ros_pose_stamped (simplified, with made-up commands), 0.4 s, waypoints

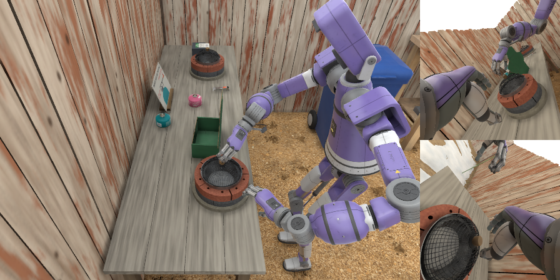R 517 86 223, 57 -3 -82, 26 95 14, 50, tips 15 14 125, 21 78 126, 4 78 126, -12 76 122. L 416 343 236, 36 -45 -82, -43 70 -57, 70, tips 15 -5 124, 21 -89 125, 4 -89 125, -13 -90 122. Base. Camera 589 975 1109, -1 -74 -67, -100 0 1
right_pose: {position: {x: 0.5170, y: 0.0864, z: 0.2231}, orientation: {x: 0.148, y: 0.943, z: 0.029, w: 0.297}}
right_gripper: {position: 0.0495}
right_thumb: {thumb_x: 0.0155, thumb_y: 0.0135, thumb_z: 0.1247}
right_index: {index_x: 0.0213, index_y: 0.0782, index_z: 0.1260}
right_middle: {middle_x: 0.0042, middle_y: 0.0779, middle_z: 0.1258}
right_ring: {ring_x: -0.0123, ring_y: 0.0758, ring_z: 0.1220}
left_pose: {position: {x: 0.4156, y: 0.3432, z: 0.2358}, orientation: {x: -0.272, y: 0.914, z: -0.278, w: 0.114}}
left_gripper: {position: 0.0696}
left_thumb: {thumb_x: 0.0151, thumb_y: -0.0046, thumb_z: 0.1241}
left_index: {index_x: 0.0208, index_y: -0.0892, index_z: 0.1254}
left_middle: {middle_x: 0.0036, middle_y: -0.0892, middle_z: 0.1249}
left_ring: {ring_x: -0.0126, ring_y: -0.0897, ring_z: 0.1219}
base: {forward: 0.0000, left: 0.0000, turn_left: 0.000}

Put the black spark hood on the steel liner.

right_pose: {position: {x: 0.4597, y: 0.0483, z: 0.2835}, orientation: {x: 0.148, y: 0.943, z: 0.029, w: 0.296}}
right_gripper: {position: 0.0612}
right_thumb: {thumb_x: 0.0155, thumb_y: 0.0085, thumb_z: 0.1247}
right_index: {index_x: 0.0213, index_y: 0.0847, index_z: 0.1259}
right_middle: {middle_x: 0.0042, middle_y: 0.0841, middle_z: 0.1256}
right_ring: {ring_x: -0.0122, ring_y: 0.0848, ring_z: 0.1217}
left_pose: {position: {x: 0.4152, y: 0.3430, z: 0.2360}, orientation: {x: -0.272, y: 0.914, z: -0.277, w: 0.114}}
left_gripper: {position: 0.0697}
left_thumb: {thumb_x: 0.0152, thumb_y: -0.0045, thumb_z: 0.1241}
left_index: {index_x: 0.0207, index_y: -0.0898, index_z: 0.1253}
left_middle: {middle_x: 0.0037, middle_y: -0.0894, middle_z: 0.1249}
left_ring: {ring_x: -0.0125, ring_y: -0.0904, ring_z: 0.1218}
base: {forward: 0.0001, left: 0.0000, turn_left: 0.000}
